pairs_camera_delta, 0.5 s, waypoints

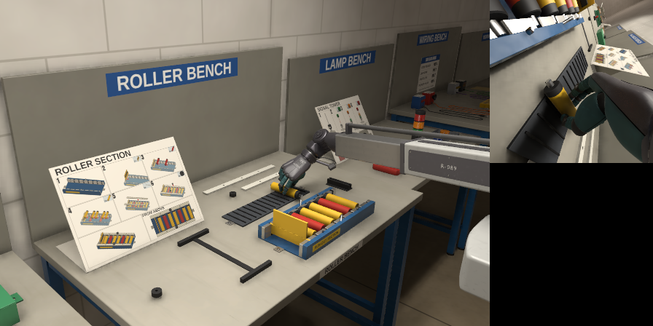R 158 98 1647, -35 72 60, -68 25 -69, 25, tips 15 27 121, 24 67 123, 6 66 122, -9 31 75, -17 31 66. Base. Camera 704, 1 -94 -35

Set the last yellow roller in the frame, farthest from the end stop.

position x=+5 y=-39 z=-17 rotation rx=-0.1 ry=+6.3 rz=+2.3 grip=-15 thumb thumb_x=+3 thumb_y=+28 thumb_z=-12 index index_x=-2 index_y=-15 index_z=-4 middle middle_x=+0 middle_y=-14 middle_z=-5 ring ring_x=+0 ring_y=-2 ring_z=-7 little little_x=+1 little_y=+0 little_z=-8 | base forward=+0 left=+0 turn_left=+0.0
